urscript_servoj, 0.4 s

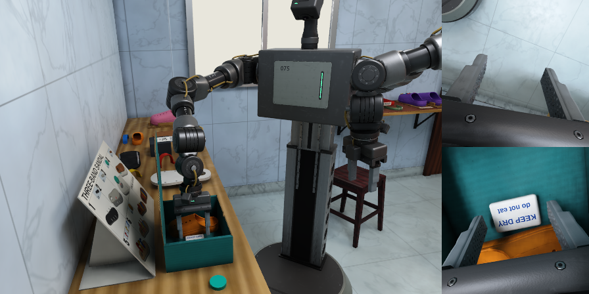R joints 85 15 -115 64 -51 4 103, 653 -147 35, 17 15 -97, 65 -76 0, 72. L joints 115 36 -120 119 -72 15 -52, 449 282 220, -8 7 -99, 65 76 0, 64. Torso joints 775. Base. Camera 1314 349 611, -81 -48 -34, -51 86 -2
servoj([1.4750, 0.2539, -2.0027, 1.1242, -0.8917, 0.0611, 1.7919]) # right
rq_move(89) # right
servoj([2.0152, 0.6293, -2.0967, 2.0794, -1.2643, 0.2539, -0.9001]) # left
rq_move(106) # left
set_torso([0.775])
set_base([0.000, 0.000, 0.0000])

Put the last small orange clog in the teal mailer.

servoj([1.6348, 0.3098, -1.9589, 1.3094, -1.0161, 0.0873, 1.8878]) # right
servoj([2.0188, 0.6168, -2.1070, 2.0997, -1.2617, 0.2207, -1.1884]) # left
set_torso([0.777])
set_base([0.000, 0.000, -0.0002])
